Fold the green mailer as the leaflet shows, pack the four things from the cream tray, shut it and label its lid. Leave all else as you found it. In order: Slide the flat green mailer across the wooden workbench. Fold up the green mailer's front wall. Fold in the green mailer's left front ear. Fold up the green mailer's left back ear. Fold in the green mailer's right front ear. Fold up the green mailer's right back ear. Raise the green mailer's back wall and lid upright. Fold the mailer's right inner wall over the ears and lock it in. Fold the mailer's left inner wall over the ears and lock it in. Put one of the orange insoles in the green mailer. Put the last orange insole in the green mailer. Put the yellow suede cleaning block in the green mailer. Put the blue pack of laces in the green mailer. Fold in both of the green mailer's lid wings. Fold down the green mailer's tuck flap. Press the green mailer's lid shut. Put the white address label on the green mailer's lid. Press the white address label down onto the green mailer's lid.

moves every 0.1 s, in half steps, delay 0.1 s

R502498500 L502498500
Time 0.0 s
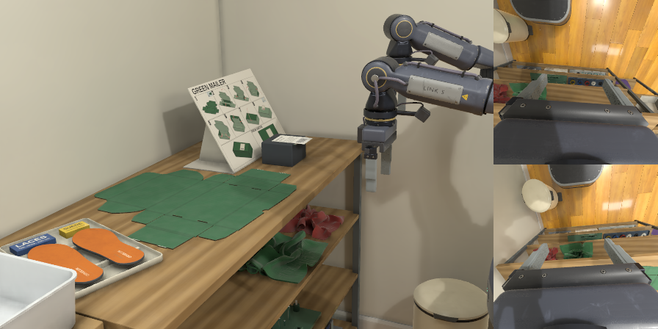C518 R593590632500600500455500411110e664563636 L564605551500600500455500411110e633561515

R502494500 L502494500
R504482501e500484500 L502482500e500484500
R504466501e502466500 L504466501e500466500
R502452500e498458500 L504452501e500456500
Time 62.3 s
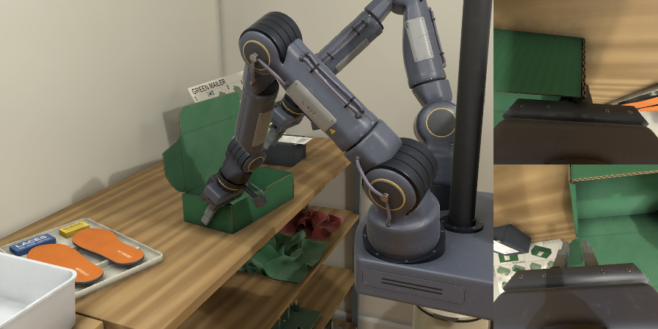C518 R507607638453582534441500419025e594509625 L466638583455583533441500419009e506526521

hold
L494528497504496503500
hold
hold
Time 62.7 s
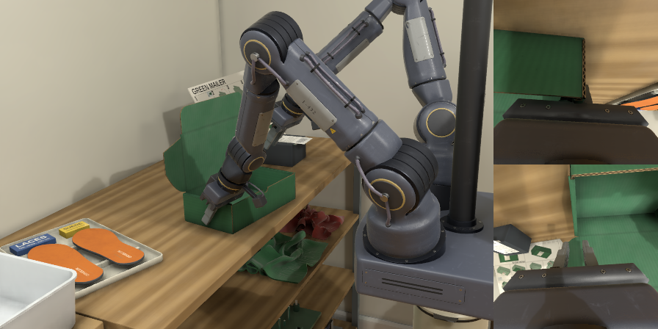C518 R507607638453582534441500419025e594509625 L467638584455583533439499421009e507525521

L496526499504492501519
L498526502
L500524502504494503500
L498524502
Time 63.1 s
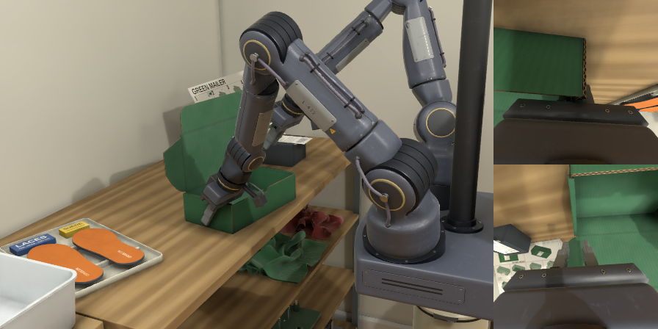C518 R507607638453582534441500419025e594509625 L467638584456583533440501420021e507525521

hold
hold
L498518502
L498512500
L500508502
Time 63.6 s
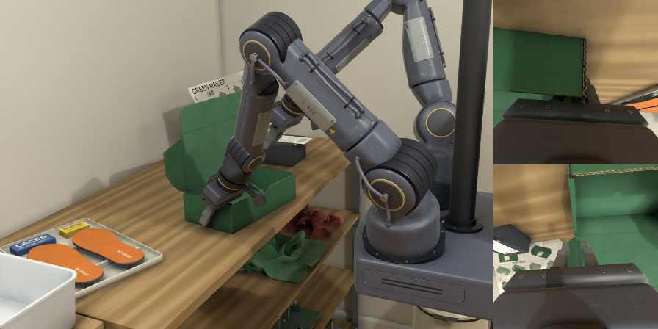C518 R507607638453582534441500419025e594509625 L467638584456583534440501420028e507525521

L500502502
L500496502
L500492502
L498490500
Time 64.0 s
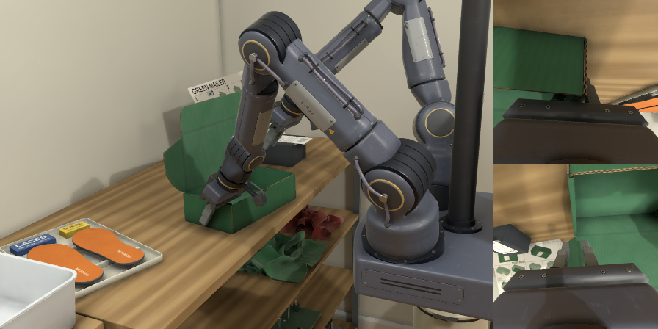C518 R506607638454582534441500419025e594509625 L467638584456583533441501419028e507525520

L498488500
hold
hold
hold
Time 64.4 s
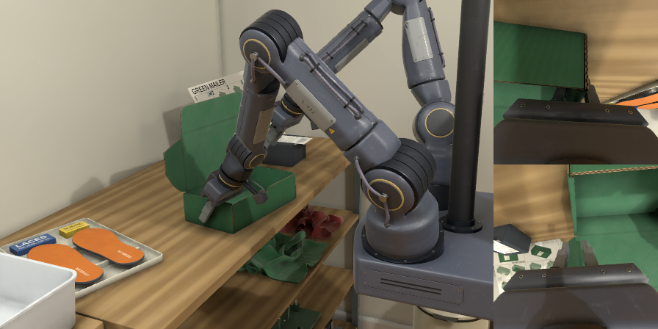C518 R507607638453582534441500419025e594509625 L467636584454582533441500419028e507524520

hold
hold
L502498498
L505498497
hold
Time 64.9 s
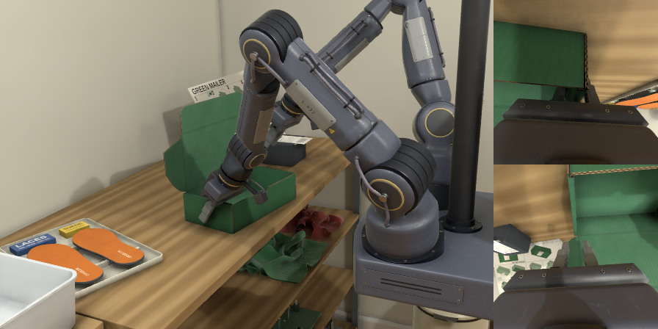C518 R507607638453582534441500419025e594509625 L467636584454582533442500419028e507524520

hold
hold
R515500526500484488505e517506523 L502472498
R529502554499468478500e533512543 L502442498
R537500568498462473507e536516549 L504430499500500500506
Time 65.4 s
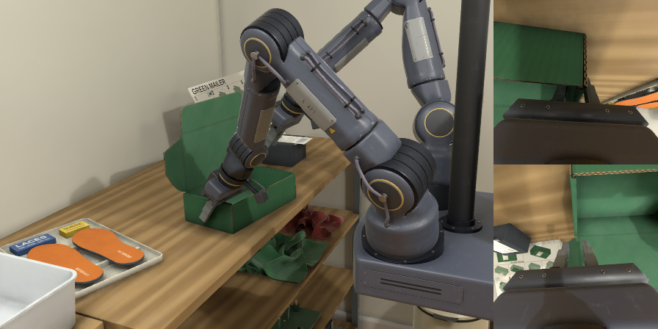C518 R507607640455584532445502416025e595509627 L467634583454582533442500419028e509523519

R535500571496458471500e527522550 L499430492
R528498573496456469500e512526546 L494432483499498496500
R528498578496452467500e500528546 L488438468497496492517
R531500585497448463500e485534552 L474454440494496487500
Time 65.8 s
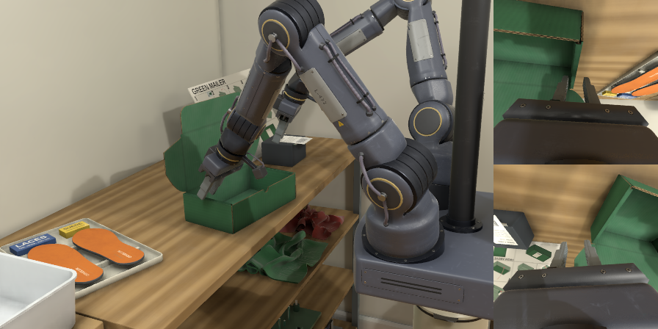C518 R515607656466593517474509404032e602513637 L466618582454583533442500418028e516516510

R528500578496452467500 L463472418492494485526
R520500561498464473500 L458480409492492485500
R513500536500478484500 L458486407490492485510
R508500513501490494500 L458490409490494483500
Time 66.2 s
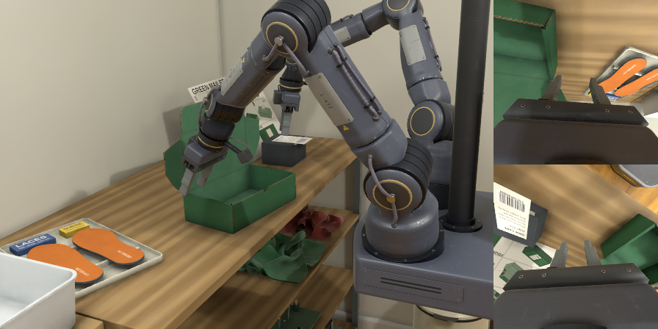C518 R520607672486599506509507401032e598520647 L459611566462589526447502415054e517515496

L456492407492494483516
R500498498 L456492407492494485500
L456492411492494487503
L457494417493494489500
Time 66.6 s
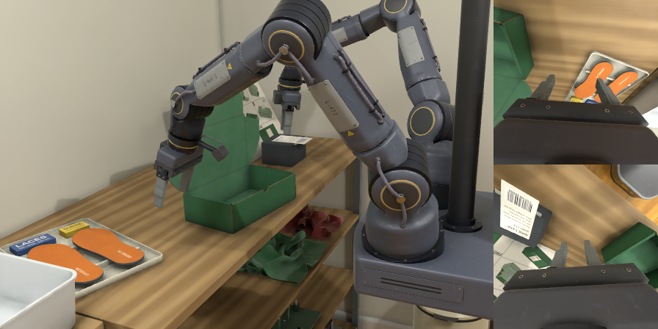C518 R521607674488599505514507401032e598521647 L450609549471594520450503413080e516517487

L465494431
L475496448
L486498468
L496500485498500500500
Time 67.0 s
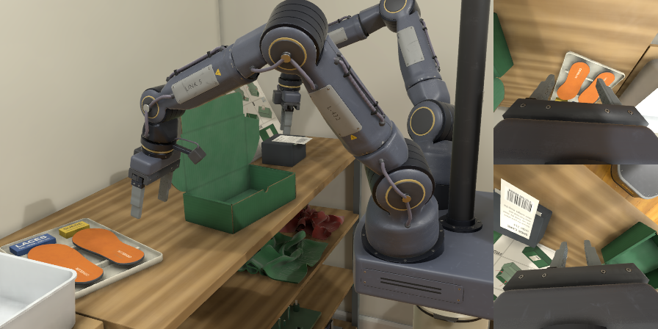C518 R521607674488599505514507401032e598521647 L442608532477596515453503412081e515519483

hold
hold
hold
hold
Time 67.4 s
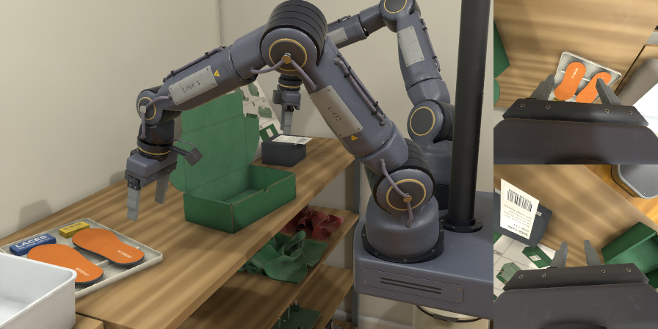C518 R521607674488599506514507401032e598521647 L440608530477596515453502412081e515520483

L502498500
R504498501
hold
L502498500
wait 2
B501505492
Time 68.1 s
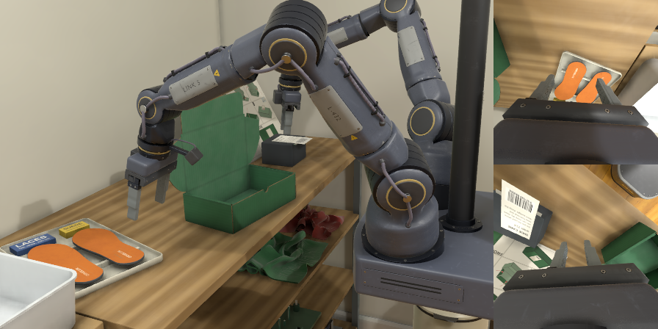C518 R521607674488599506514507401032e598521647 L440608530477596515453502412081e515520483

B504515477
B507526461
B509535448
R499498496 B511541439
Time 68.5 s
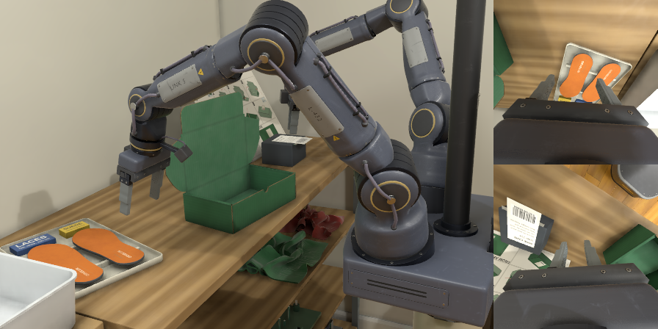C518 R526607675488599506507507400032e600521643 L436607536478596516448502415081e507520484

B513545433
B512542437
B511537443
B509531452
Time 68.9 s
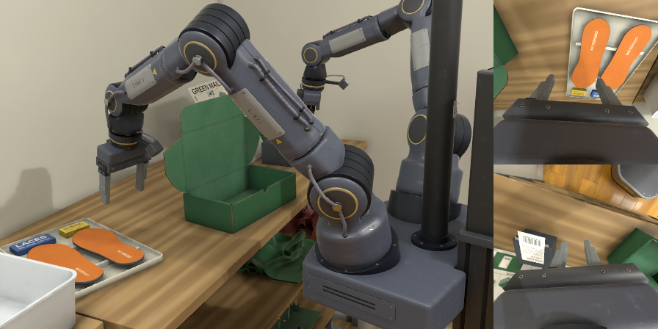C518 R540607672490599509486507401032e606521627 L422608556482596520431502428081e484520489

B505521468
B502511485
hold
hold
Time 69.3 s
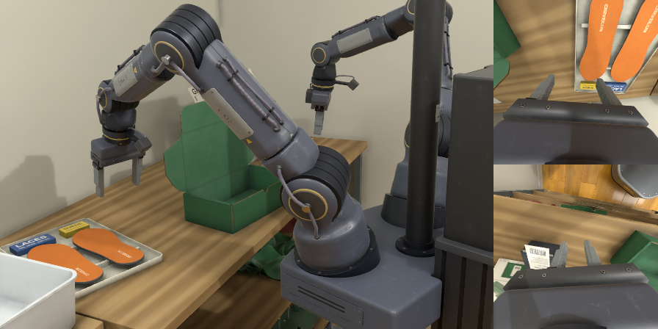C518 R545607670491599510478507403032e608521618 L419608564484596522425502434081e472520494

hold
hold
L492530467491494491500
L487558436480488483500
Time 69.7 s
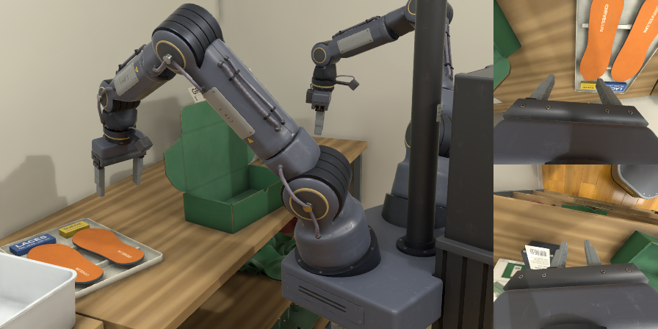C518 R545607671491599509478507403032e608521618 L419608563484596521425502433081e472520494

L486568427476488481500
L487562432478488481500
L491546448486490486500
L495530465489494490500
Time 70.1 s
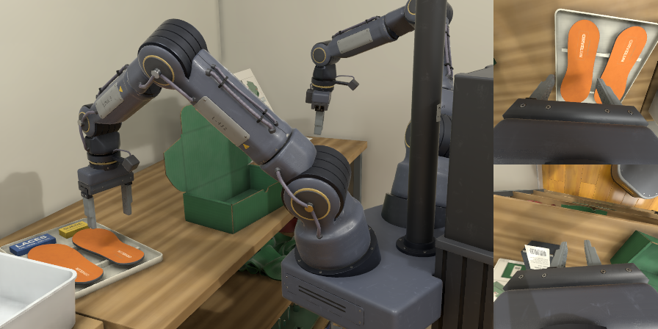C518 R545607671491599509478507403032e608521618 L416621550496600506432501427081e465525496

L498512484
hold
hold
hold
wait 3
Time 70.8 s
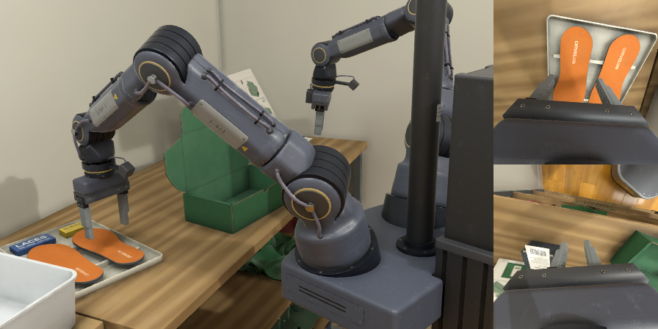C518 R545607671491599509478507403032e608521618 L415625546500600501434501425081e463528497

L500498500
hold
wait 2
L504526503
L505552507498500500500
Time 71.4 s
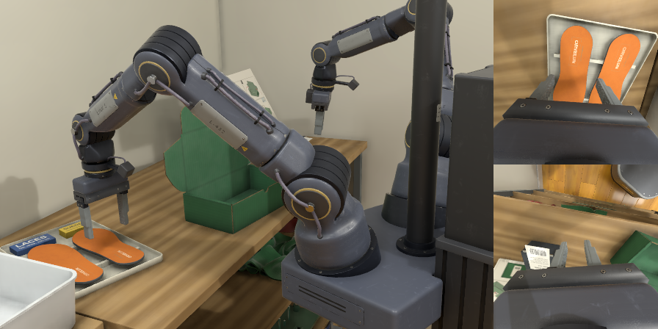C518 R545607671491599509478507403032e608521618 L415625546500600501433501425081e463528497

L503552505
L502536502
L502528498
L502524498
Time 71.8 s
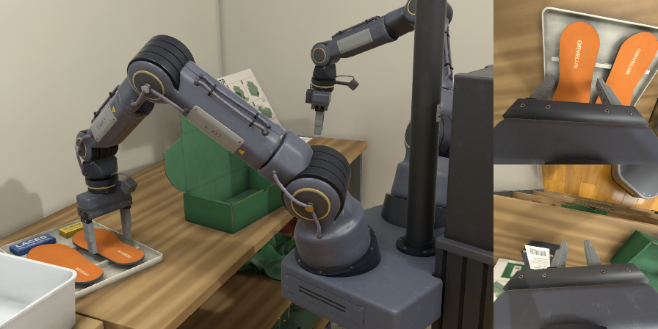C518 R545607671491599509478507403032e608521618 L415636547500600500433500425081e459532500

L500514498
hold
hold
L502498498500500502477
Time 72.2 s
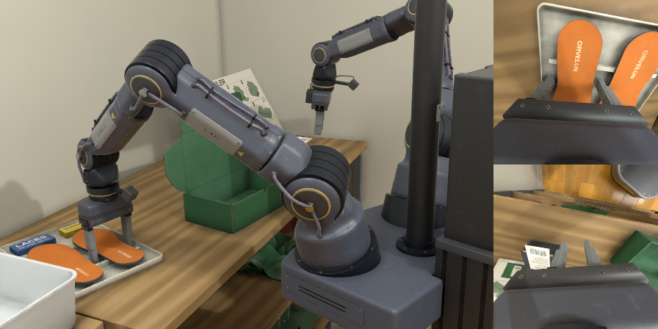C518 R545607671491599509478507403032e608521618 L415639547500600500433500425081e458534501

hold
hold
hold
hold
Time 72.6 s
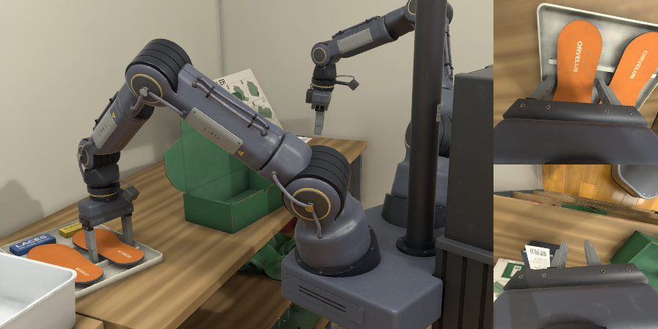C518 R545607671491599509478507403032e608521618 L415639547500600500434499425081e458534501

hold
hold
hold
L500494500
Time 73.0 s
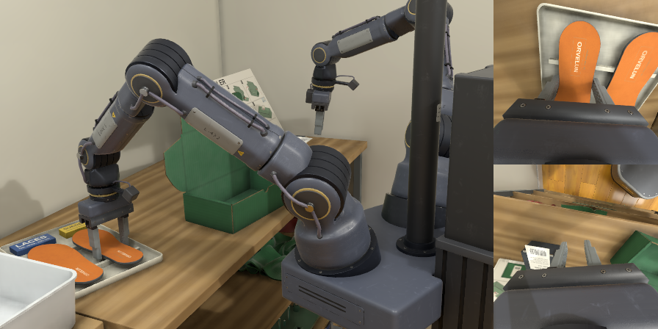C518 R545607671491599509478507403032e608521618 L415639547500600500433499425062e458534501

L500474500
L502450500
L502422498
L502412498
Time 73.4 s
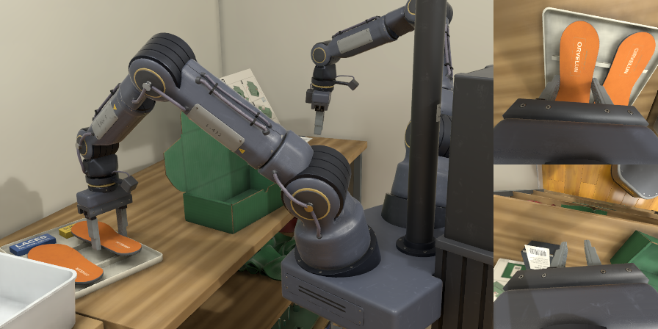C518 R545607671491599509478507403032e608521618 L415632547500600500433499425060e460531500

L502440500
L502480500
hold
hold
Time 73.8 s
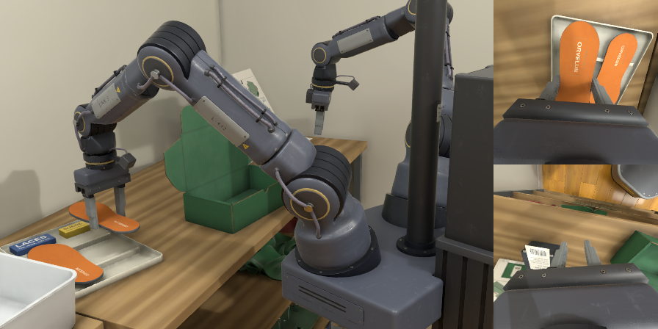C518 R545607671491599509478507403032e608521618 L415621547500600500433499425060e465526498

hold
hold
hold
L501500496
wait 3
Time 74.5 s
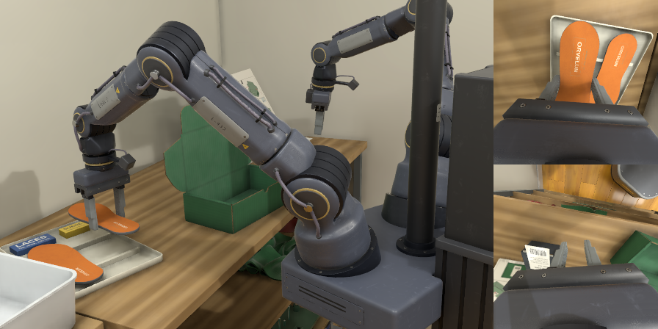C518 R545607671491599509478507403032e608521618 L415622547500600500433499425060e464526498

L545490510502476500500e517484496
L586482522502450500500e539464495
L601478528500442500500
L601482530500442500500
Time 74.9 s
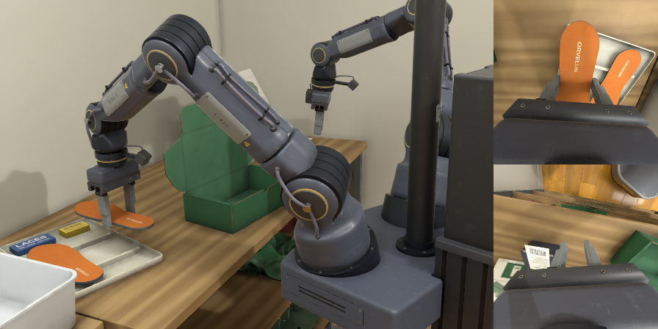C518 R545607671491599509478507403032e608521618 L424620549500600500448500414060e469522497

L596486533502444500500
L598486538502444500500
L595488543502442500500
L591490547502442500500
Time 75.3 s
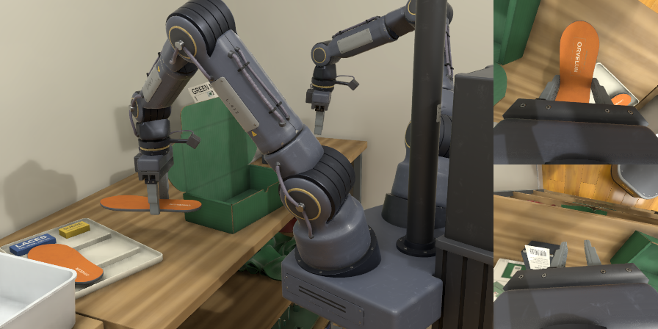C518 R545607671491599509478507403032e608521618 L446617557499600501489501401060e478515499

L588492552500444500500
L587492560502442500500
L582494566502442500500
L577496569502442498500
